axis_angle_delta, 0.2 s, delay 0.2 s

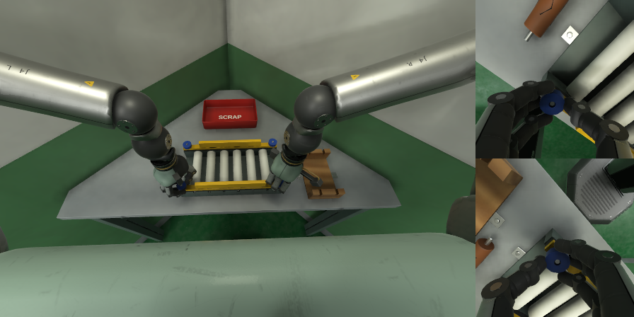R 360 -149 91, 0 0 -100, -77 63 0, 24, tips 0 -18 145, 23 9 144, 0 24 147, -23 10 144. L 358 169 91, 0 -1 -100, 59 -81 1, 24, tips 0 19 145, 23 -9 144, 0 -23 147, -23 -8 144. Base. Head -2 59. Camera 122 -3 634, 51 -2 -86, -3 -100 0

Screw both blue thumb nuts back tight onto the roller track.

right position: -0.2 -0.2 -0.1; rotation: 0.00 0.00 -1.00 52.4; gripper: 0.9; thumb: 0.0 1.1 -0.4; index: 0.0 0.1 0.0; middle: 0.0 -1.9 -0.6; ring: 0.0 0.1 0.0
left position: -0.2 0.0 -0.1; rotation: 0.00 -0.01 -1.00 52.4; gripper: 0.9; thumb: 0.0 -1.1 -0.4; index: 0.0 0.1 0.0; middle: 0.0 1.8 -0.6; ring: 0.0 0.0 0.0
base: 0.0 0.0 0.0
head: -0.1 0.0
